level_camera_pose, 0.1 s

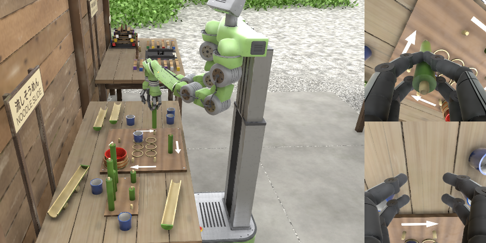R -195 955 2089, 0 100 0, 100 0 8, 51, tips 19 -33 147, 18 34 146, -18 34 146, -18 -34 147. L -145 884 1833, 0 100 -1, 57 -1 -82, 0, tips 20 2 145, 18 -7 146, -18 -5 144, -18 4 145. Base. Camera 1086, 1 47 88, 100 -3 0
R451739772500600500600500508051t500500500i500500500m500500500r500500500 L464721708500600499557499418000t500500500i500500500m500500500r500500500 B500500500

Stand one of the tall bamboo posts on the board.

Ri500501500 L464723708500600500556500417000t498473481i500540470m500536473r500462471
